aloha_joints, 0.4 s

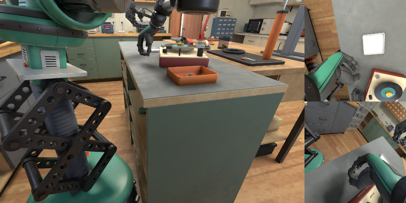R joints 96 63 -90 122 106 -55 -30, 405 -97 914, -1 1 -100, 12 99 1, 33, tips 16 22 124, 24 71 125, 6 70 125, -10 42 56, -22 42 51. L joints 130 38 -118 75 131 -80 120, 587 132 1050, 0 -82 -57, 0 -57 82, 14, tips 15 -32 125, 24 -61 125, 6 -61 125, -10 -40 66, -21 -39 60. Torso joints 213. Base. Camera -158 -677 1057, 65 60 -47, 69 -73 1
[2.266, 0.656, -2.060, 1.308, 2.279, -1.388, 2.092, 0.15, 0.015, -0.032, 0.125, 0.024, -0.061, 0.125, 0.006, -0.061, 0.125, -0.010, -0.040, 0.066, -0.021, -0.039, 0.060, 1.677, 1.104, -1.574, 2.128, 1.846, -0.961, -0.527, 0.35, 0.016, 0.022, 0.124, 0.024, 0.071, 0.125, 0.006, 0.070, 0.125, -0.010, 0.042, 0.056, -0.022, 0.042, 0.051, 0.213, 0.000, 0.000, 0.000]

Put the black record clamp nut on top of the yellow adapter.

[2.269, 0.656, -2.060, 1.308, 2.280, -1.391, 2.093, 0.15, 0.014, -0.031, 0.125, 0.024, -0.061, 0.125, 0.006, -0.061, 0.125, -0.010, -0.040, 0.065, -0.021, -0.039, 0.060, 1.757, 1.025, -1.518, 1.886, 2.017, -1.124, -0.680, 0.19, 0.017, 0.041, 0.120, 0.023, 0.060, 0.122, 0.006, 0.061, 0.122, -0.011, 0.042, 0.056, -0.021, 0.041, 0.051, 0.212, 0.000, 0.000, 0.000]
